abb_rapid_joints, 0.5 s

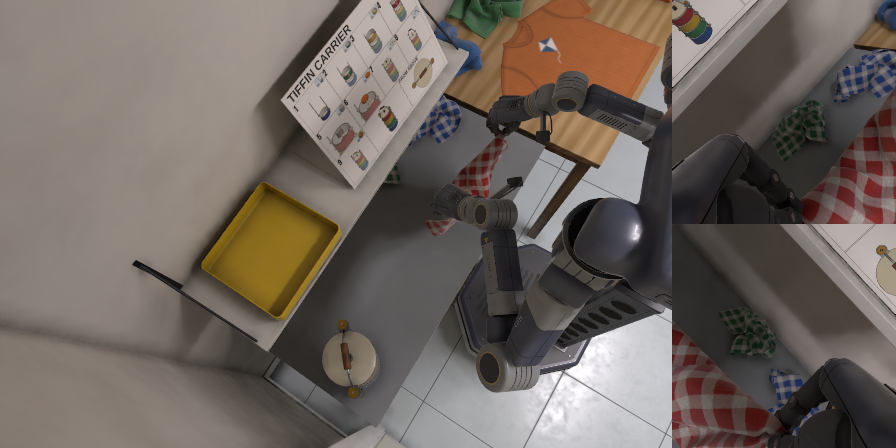R joints -15 -18 2 125 2 -70 -2, 354 -131 283, 0 -1 -100, 97 26 0, 0, tips 13 39 125, 21 47 125, 8 50 125, -10 43 56, -22 42 51. L joints 85 39 -128 124 6 -68 42, 354 119 283, 0 0 -100, -97 26 0, 0, tips 15 -39 125, 22 -46 124, 8 -49 127, -11 -42 56, -22 -42 51. Torso joints 843. Base. Camera 207 579 1484, 29 -21 -93, -82 -55 -13
T_ROB_R: MoveAbsJ [-15.4,-17.9,2.4,124.8,1.5,-69.8,-1.8], vmax, fine, tool0;
T_ROB_R: g_MoveTo 0.0;
T_ROB_R: Set_thumb [13.5,38.8,125.2];
T_ROB_R: Set_index [21.4,47.5,124.7];
T_ROB_R: Set_middle [8.2,49.9,125.5];
T_ROB_R: Set_ring [-10.1,42.7,55.7];
T_ROB_R: Set_little [-21.9,41.8,50.7];
T_ROB_L: MoveAbsJ [85.2,38.8,-128.3,124.3,5.7,-68.1,42.3], vmax, fine, tool0;
T_ROB_L: g_MoveTo 0.0;
T_ROB_L: Set_thumb [15.3,-39.4,125.4];
T_ROB_L: Set_index [21.6,-45.9,124.1];
T_ROB_L: Set_middle [7.7,-49.1,126.8];
T_ROB_L: Set_ring [-10.5,-42.4,56.2];
T_ROB_L: Set_little [-21.9,-42.0,51.0];
Set_torso [842.9];
Set_base [0.0,0.0,0.0];

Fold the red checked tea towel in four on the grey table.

T_ROB_R: MoveAbsJ [-15.3,-18.1,2.5,124.8,1.7,-69.6,-1.9], vmax, fine, tool0;
T_ROB_R: Set_thumb [17.2,64.1,114.6];
T_ROB_R: Set_index [19.3,36.3,120.3];
T_ROB_R: Set_middle [5.5,39.0,119.5];
T_ROB_R: Set_ring [-10.6,42.1,56.2];
T_ROB_R: Set_little [-21.6,41.8,50.7];
T_ROB_L: MoveAbsJ [84.9,38.5,-128.2,124.3,5.5,-68.5,42.3], vmax, fine, tool0;
T_ROB_L: Set_thumb [17.4,-64.9,114.8];
T_ROB_L: Set_index [19.6,-36.4,120.4];
T_ROB_L: Set_middle [4.5,-35.9,119.2];
T_ROB_L: Set_ring [-10.8,-42.7,56.0];
T_ROB_L: Set_little [-21.2,-41.3,51.8];
